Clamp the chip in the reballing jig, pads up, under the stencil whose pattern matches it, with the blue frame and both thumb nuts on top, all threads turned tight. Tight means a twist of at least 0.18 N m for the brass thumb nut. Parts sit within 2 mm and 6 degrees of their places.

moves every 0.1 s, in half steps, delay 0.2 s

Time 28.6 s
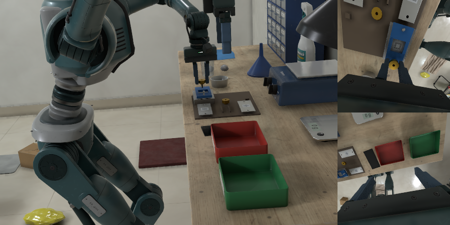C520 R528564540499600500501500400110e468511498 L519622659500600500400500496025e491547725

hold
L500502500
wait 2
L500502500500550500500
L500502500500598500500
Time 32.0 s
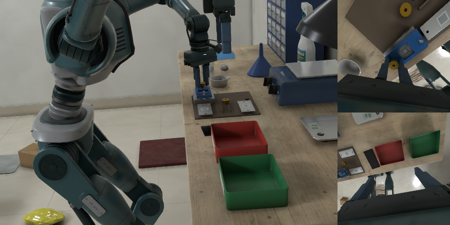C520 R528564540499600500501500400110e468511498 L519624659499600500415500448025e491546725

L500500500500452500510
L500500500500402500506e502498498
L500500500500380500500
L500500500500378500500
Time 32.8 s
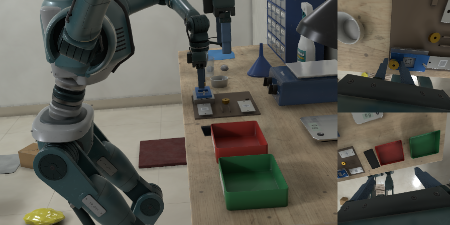C520 R528564541499600500501500400110e468511498 L520624659500600501508501400031e491546724

L500500500500376500500
L500500500500376500500
L500500500500378500500e502500498
L500500500500378500500
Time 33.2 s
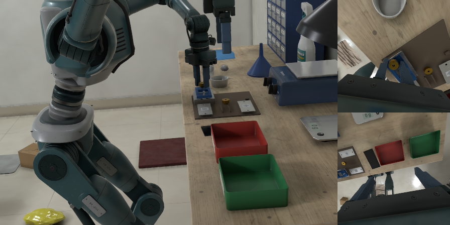C520 R528564540499600500501500400110e468511498 L519624659499600501582501443031e491547725

L500500500500378498500
L500500500500378498500e500500500
L500500500498376500500
L500500500498378500500
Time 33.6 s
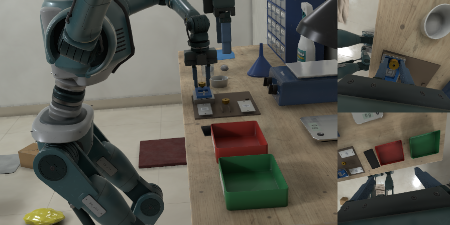C520 R528564541499600500501500400110e468511498 L519624659500600501593500537031e491547725

L500500500500378500500e502498498
L500500500500378500500
L500500500500376500500
L500500500498378500500e498500502
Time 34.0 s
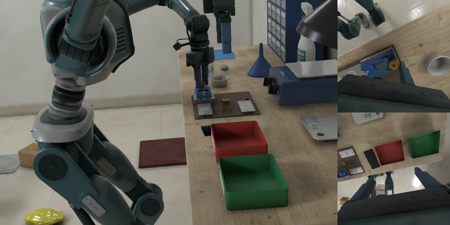C520 R528564541499600500501500400110e468511498 L519624659500600501540499592031e491547725

L500500500498378500500
L500500500500378500500
L500502500500378500500e502500498
L500500500500376500500
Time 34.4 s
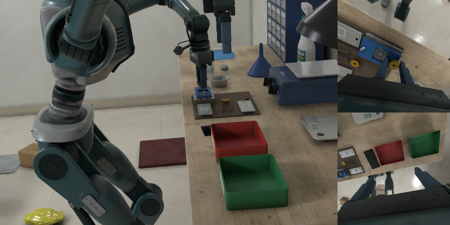C520 R528564541499600500501500400110e468511498 L519624659500600500455500589031e491548725

L500498500500378500500
L500500500500394500490
L500502500500476500500e500498500
L500500500500564500500
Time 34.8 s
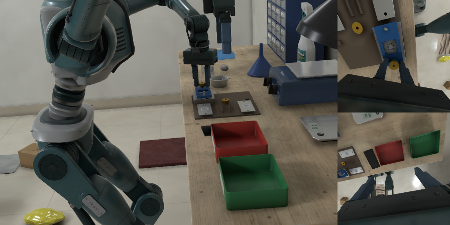C520 R528564540499600500501500400110e468511498 L519624659500600501403500523031e491548725

L500500500500612500500
L500500500500622500500e498496502
L500500500500624500495
L500500500502624500500
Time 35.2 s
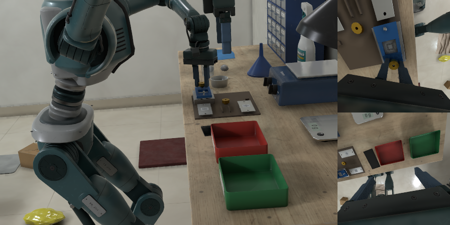C520 R528564541499600500501500400110e468511498 L519624659500600500421500561025e491548725

L500500500502622500500
L500500500500622500500e501494496
L500500500500622500500
L500500500500622500500
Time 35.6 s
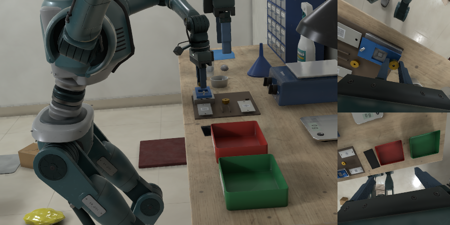C520 R528564541499600500501500400110e468511498 L519624659500600500509500600025e491547725

L500500500500624500500
L500500500500624500500e502496498
L500500500502622500500
L500500498502622500500
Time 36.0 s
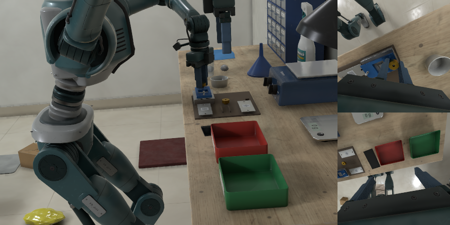C520 R528564541499600500501500400110e468511498 L519625659499600500576500565025e491547725

L500500498500624500500
L500500498500622500500e500496500
L500500498500622500500
L500500498500622500500
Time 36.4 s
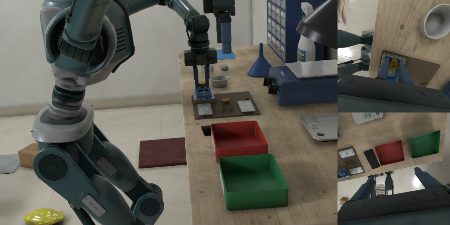C520 R528564541499600500501500400110e468511498 L519625659500600501598501483025e491547725

L500500498500622500500e500498500
L500500498500624500500
L500500498500624500500
L500500500500622500500e498498502
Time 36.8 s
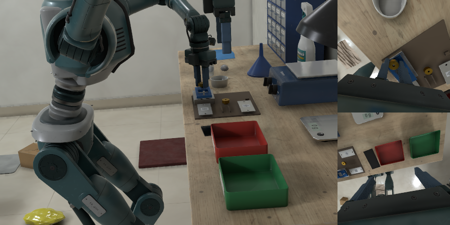C520 R528564541499600500501500400110e468511498 L520625659500600501549501413025e491547725

L500500500500622500500
L500500500502622500500
L500500500502624500500e502496498
L500500500502616500500
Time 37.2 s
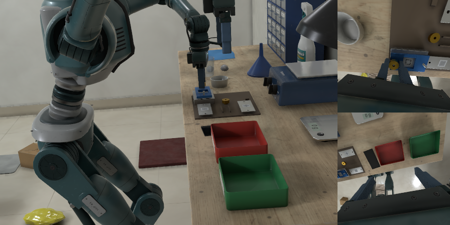C520 R528564540499600500501500400110e468511498 L520625659500600500464500407025e491547725

L500500500502574500500
L500500500500528500500
hold
hold
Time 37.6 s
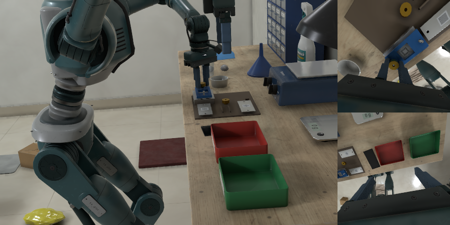C520 R528564540499600500501500400110e468511498 L519625659499600501415500448025e491546724

L500500500500450500510
L500500500500402500506e500498500
L500500500500380500500
L500498500500378500500
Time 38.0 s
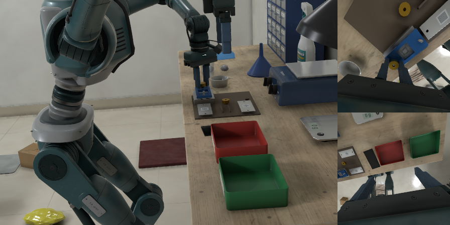C520 R528564540499600500501500400110e468511498 L519625659500600501428500430033e491546724

L500500500498378500500e498500502
L500500500498378500500
L500498500500376500500
L500500500500376500500e500500500
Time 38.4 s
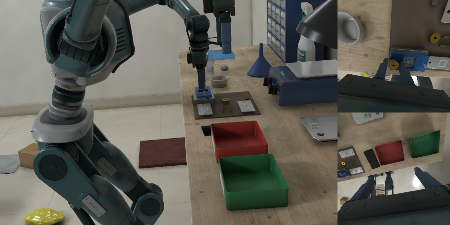C520 R528564541499600500501500400110e468510498 L520624659500600500518500402031e491546725

L500500500500378500500
L500500500498378500500
L500500500498378500500e500498498
L500500500500378500500
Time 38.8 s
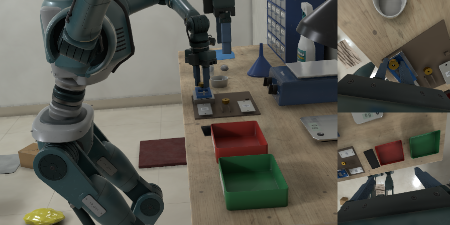C520 R528564540499600500501500400110e468511498 L519624659499600501582501443031e491547725

L500498500500378500500
L500500500500378500500
L500500500500378500500e502500498
L500500500500376500500
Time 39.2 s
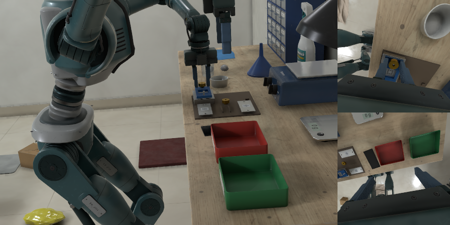C520 R528564540499600500501500400110e468511498 L519624659499600500593500537031e491547725

L500500500500378500500
L500500500500378500500e502500498
L500500500500378500500
L500500500500376500500
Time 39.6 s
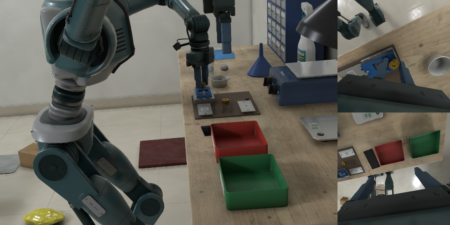C520 R528564540499600500501500400110e468511498 L519624659499600501540500591031e491547725

L500500500500378500500e500500500
L500500500500378500500
L500500500500378500500
L500500500500378500500e499500504
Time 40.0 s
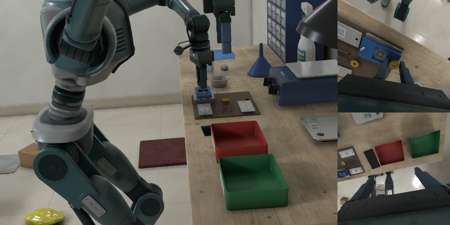C520 R528564540499600500501500400110e468511498 L519624659499600501445499584031e491547725

L500502500500376500500
L500502500500392500490
L500500500500476500500e498498502
L500498500500566498500
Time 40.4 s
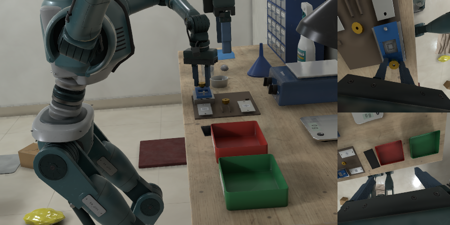C520 R528564541499600500501500400110e468510498 L519625659499600501403499522031e491548725

L500498500500612498500
L500498500500622500500e500494498
L500498500502624500495
L500498500502622500500
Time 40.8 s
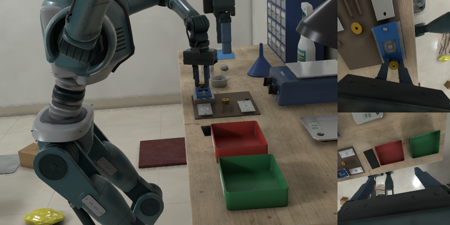C520 R528564541499600500501500400110e468511498 L519625659500600500421500561025e491548725

L500498500500622500500
L500500500500622500500e500496500
L500500500500624500500
L500500500500624500500
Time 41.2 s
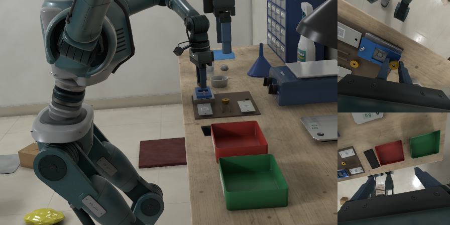C520 R528564541499600500501500400110e468511498 L519625659500600501497499600025e491548725

L500500500500622500500e500500500
L500500500500622500500
L500500500502622500500
L500500500502622500500e502494498
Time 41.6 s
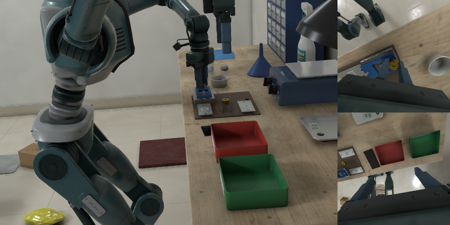C520 R528564541499600500501500400110e468510498 L519625659499600500576500565025e491547725

L500500498500622500500
L500500498500624500500
L500500498500622500500e502498498
L500500498500622500500
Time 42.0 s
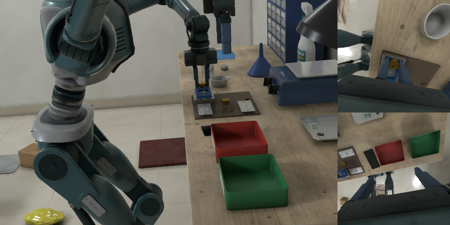C520 R528564540499600500501500400110e468511498 L519625659499600501599501483025e491547725

L500500500500622500500
L500500500500624500500e498498502
L500500500500624500500
L500500500500622500500
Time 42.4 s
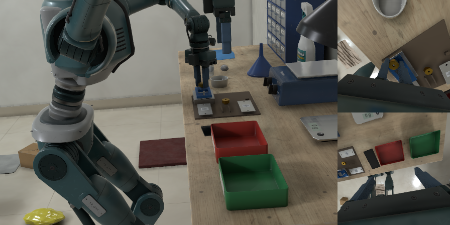C520 R528564540499600500501500400110e468511498 L520625659500600500549501413025e491547725

L500500500500622500500e500498500
L500498500502622500500
L500498500502624500500
L500500500500616500500e498496502
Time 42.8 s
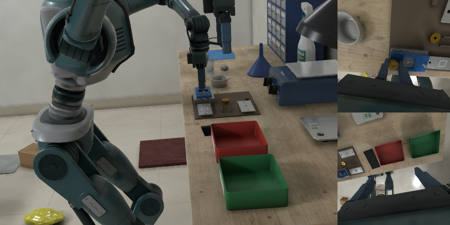C520 R528564540499600500501500400110e468511498 L520625659499600500464500407025e491546724

L500500500500574500500
hold
hold
hold
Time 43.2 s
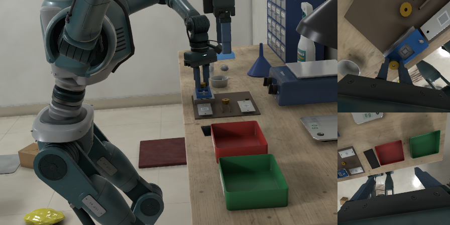C520 R528564540499600500501500400110e468511498 L519625659499600500415500448025e491546724

L500498500500452500510
L500498500500402500506
L500500500500380500500e500500500
L500502500500378500500
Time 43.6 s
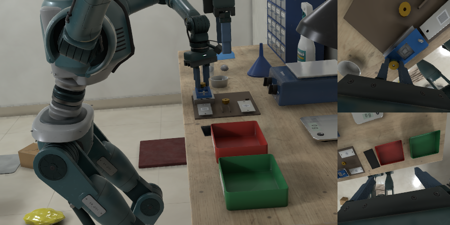C520 R528564540499600500501500400110e468511498 L520624659499600500428500430034e491547724

L500500500500378500500
L498500500500378500500e500498500
L500500500500378500500
L500500500498376500500
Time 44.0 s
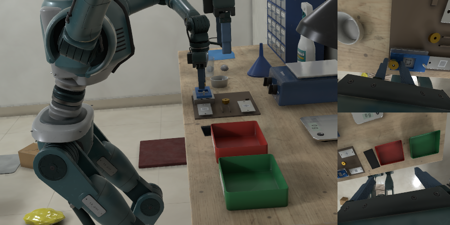C520 R528564540499600500501500400110e468511498 L519625659499600501508501400031e491547724

L500500500498376500500e498498500
L500500500500378500500
L500498500500378500500
L500500500500378500500
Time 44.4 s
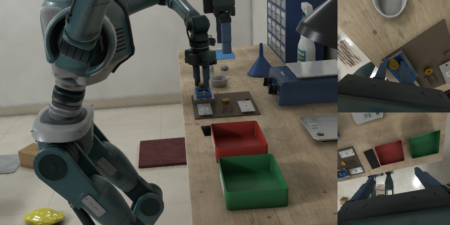C520 R528564541499600500501500400110e468511498 L519625659499600500582501443031e491546724

L500500500500378500500
L500500500500378500500e502498498
L500500500500378500500
L500500500500378498500
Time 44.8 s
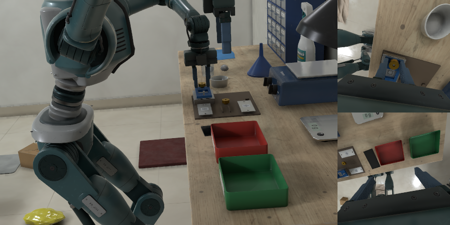C520 R528564541499600500501500400110e468511498 L519625659499600501596501527031e491547725

L500500500500378498500e500500500
L500500500498378500500
L500500500498378500500
L500500500500376500500e502500498
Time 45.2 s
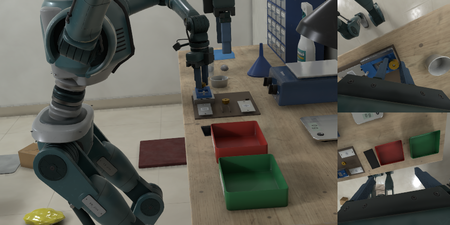C520 R528564540499600500501500400110e468511498 L519625659500600500530500595031e491547725

L500500500500378500500
L500500500500378500500
L500500500498378500500e498500502
L500502500498376500500
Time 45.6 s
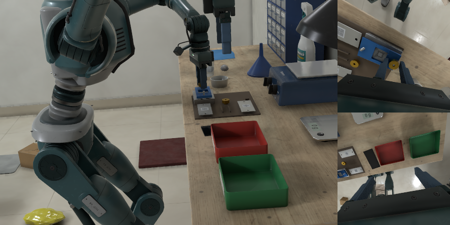C520 R528564540499600500501500400110e468511498 L519625659500600501455499589031e491548725

L500500500500376500500
L500500500500394502490e502500498
L500500500500476500500
L500500500500564500500
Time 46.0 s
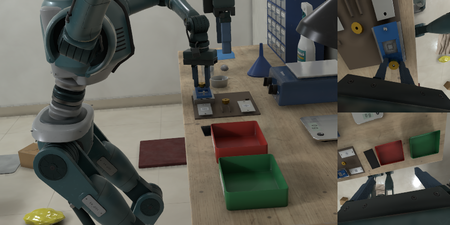C520 R528564540499600500501500400110e468511498 L519625659499600501401499514028e491548725

L500500500500612500500e500496500
L500500500500624500500
L500500500502624500495
L500500500500622500500
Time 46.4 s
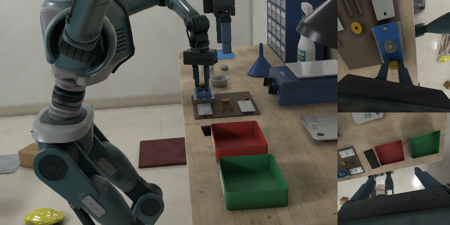C520 R528564541499600500501500400110e468511498 L519625659499600500421499562025e491548725

L500500500500622500500e500496500
L500500500500622500500
L500500500500624500500
L500500500500624500500e500496500
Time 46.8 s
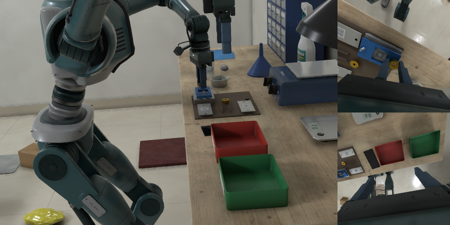C520 R528564541499600500501500400110e468511498 L519625659499600500497500600025e491547725

L500500500500624498500
L500500500500622498500
L500500500502622500500
L500500500502622500500e503494495
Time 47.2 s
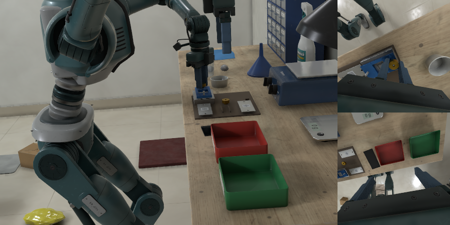C520 R528564540499600500501500400110e468511498 L519625659500600500576500565025e491547725

L500500500500622500500
L500500500500622500500
L500500498500624500500
L500500498500624500500e502496498
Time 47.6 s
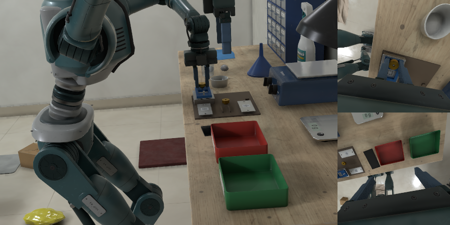C520 R528564540499600500501500400110e468511498 L519625659499600500596501472025e491547725

L500500500500622500500
L500500500500622500500
L500500500500622500500e500496500
L500500500502622500500
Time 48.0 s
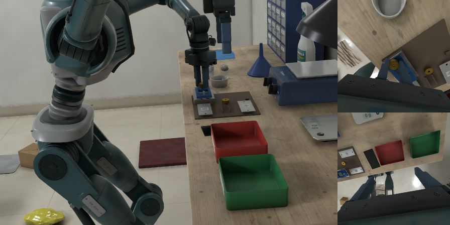C520 R528564540499600500501500400110e468511498 L519625659499600500549501413025e491547725

L500500500502622500500
L500500500500624500500
L500500500500624500500e498496502
L500500500500614500500
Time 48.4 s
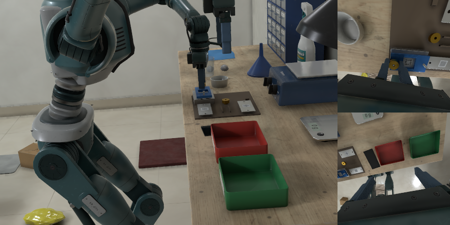C520 R528564540499600500501500400110e468511498 L520625659499600501464500407025e491547725

L500500500500574500500
hold
hold
L500500500500500500500
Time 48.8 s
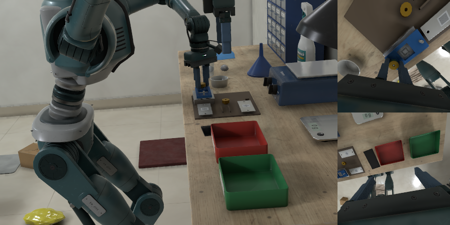C520 R528564540499600500501500400110e468510498 L519625659499600500414500448025e491546724

L500500500500494500510
L500500500500454500506
L500500500500410500500e500496500
L500500500500388500500
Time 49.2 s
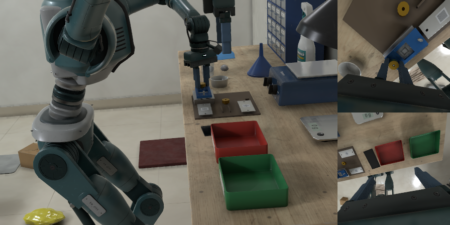C520 R528564540499600500501500400110e468511498 L519625659499600500417500444032e491547725

L500500500500386500500
L500500500500386500500
L500500500500384500500e500498500
L500500500500384500500
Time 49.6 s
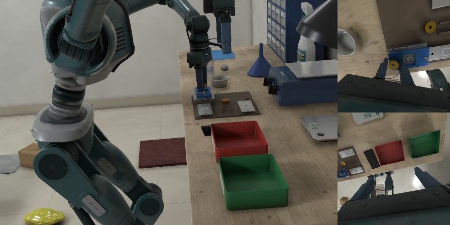C520 R528564540499600500501500400110e468510498 L519625659500600501481501402031e491547724

L500500500498384500500
L500500500498384500500e500500498
L500500500500384500500
L500498500500386500500
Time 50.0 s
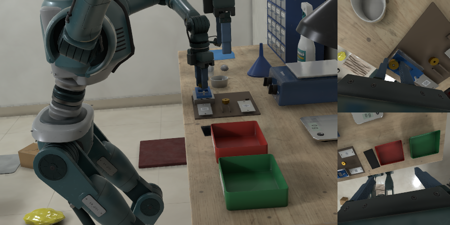C520 R528564540499600500501500400110e468511498 L519625659499600500560501420031e491547725

L500500500500386500500
L500500500500384500500e502498498
L500500500500384500500
L500500500500384498500
